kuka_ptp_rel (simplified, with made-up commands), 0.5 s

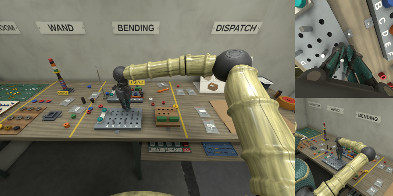R joints 110 6 74 93 -71 -76 31, 667 217 836, 1 0 -100, 78 -63 0, 10. Torso joints 459. Base. Head 7 37. Camera 136 10 1322, 79 10 -60, 12 -99 0

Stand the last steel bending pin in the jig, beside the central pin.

PTP_REL {A1 -0.01, A2 0.01, A3 0.02, A4 -0.02, A5 0.06, A6 0.00, A7 -0.02}
GRIP(25.6)
